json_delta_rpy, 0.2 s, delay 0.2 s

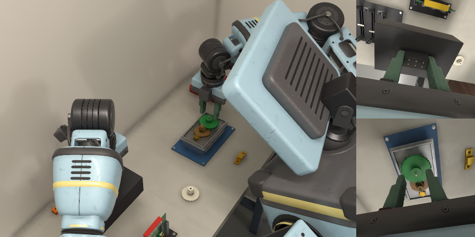R 525 -91 100, 0 0 -100, -99 -16 0, 36. L 453 348 223, 1 -1 -100, 16 -99 1, 39. Base. Camera -37 641 964, 49 -52 -70, -72 -69 1

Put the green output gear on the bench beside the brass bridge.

{"right": {"position": {"x": -0.2, "y": 0.9, "z": -6.6}}, "left": {"grip": 0.00}}
